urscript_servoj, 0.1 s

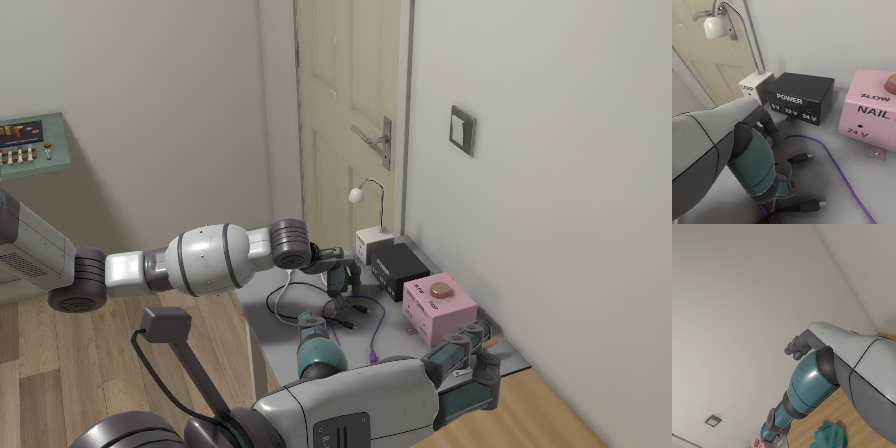R joints 33 68 3 121 -95 44 -101, 628 -306 612, 30 92 -26, 95 -31 2, 119, tips 21 -14 152, 30 130 154, 6 130 155. L joints 20 32 -1 93 5 -71 77, 693 520 16, 30 -17 -94, -42 -91 3, 17, tips 24 -32 133, 26 -84 135, 8 -55 93. Torso joints 551. Base. Camera 541 -753 994, 8 85 -51, 99 -10 -1
servoj([0.5756, 1.1859, 0.0545, 2.1176, -1.6545, 0.7689, -1.7603]) # right
rq_move(0) # right
set_thumb([0.021, -0.014, 0.152]) # right
set_index([0.030, 0.130, 0.154]) # right
set_middle([0.006, 0.130, 0.155]) # right
servoj([0.3506, 0.5530, -0.0202, 1.6215, 0.0892, -1.2385, 1.3380]) # left
rq_move(218) # left
set_thumb([0.024, -0.032, 0.133]) # left
set_index([0.026, -0.084, 0.135]) # left
set_middle([0.008, -0.055, 0.093]) # left
set_torso([0.551])
set_base([0.000, 0.000, 0.0000])

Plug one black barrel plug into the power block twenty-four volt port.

servoj([0.5750, 1.1864, 0.0560, 2.1187, -1.6544, 0.7688, -1.7596]) # right
servoj([0.3690, 0.5299, -0.0436, 1.5835, 0.0585, -1.2077, 1.3428]) # left
set_thumb([0.024, -0.031, 0.133]) # left
set_index([0.025, -0.084, 0.135]) # left
set_middle([0.009, -0.055, 0.093]) # left
set_base([0.000, 0.000, 0.0004])
